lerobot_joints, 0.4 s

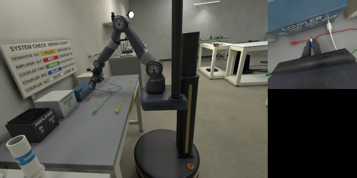R joints 7 39 95 9 21 -15, 581 -52 63, 43 0 -90, 1 -100 0, 13. Torso joints 479. Base. Camera 80 922 444, 15 -91 -38, -99 -11 -10
{"j1.pos": 7.1, "j2.pos": 38.6, "j3.pos": 94.8, "j4.pos": 9.0, "j5.pos": 21.3, "j6.pos": -15.2, "grip.pos": 12, "t1.pos": 479.1, "forward.pos": 0.0, "left.pos": 0.0, "turn_left.pos": 0.0}

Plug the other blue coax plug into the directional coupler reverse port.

{"j1.pos": 7.2, "j2.pos": 41.5, "j3.pos": 91.4, "j4.pos": 8.1, "j5.pos": 21.7, "j6.pos": -14.0, "grip.pos": 0, "t1.pos": 479.1, "forward.pos": 0.2, "left.pos": 0.0, "turn_left.pos": 0.0}
